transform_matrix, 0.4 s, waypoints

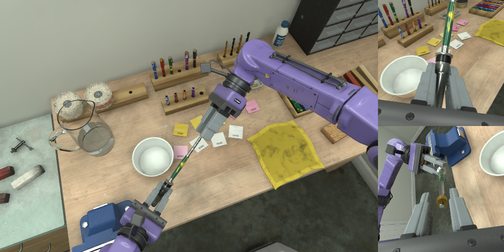R 598 -273 260, 23 83 -52, 53 -55 -65, 28. L 644 -113 159, -2 -92 -39, -96 12 -24, 19. Camera 514 -24 818, 20 -40 -89, -91 -42 -2
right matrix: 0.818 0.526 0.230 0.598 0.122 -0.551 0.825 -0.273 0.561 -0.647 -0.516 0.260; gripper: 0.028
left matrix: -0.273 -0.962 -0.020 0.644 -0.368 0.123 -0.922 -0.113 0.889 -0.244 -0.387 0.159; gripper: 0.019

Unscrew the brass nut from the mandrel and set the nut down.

right matrix: 0.815 0.533 0.229 0.598 0.128 -0.550 0.825 -0.273 0.566 -0.643 -0.517 0.260; gripper: 0.000
left matrix: -0.277 -0.961 -0.023 0.644 -0.368 0.129 -0.921 -0.112 0.887 -0.247 -0.389 0.160; gripper: 0.000
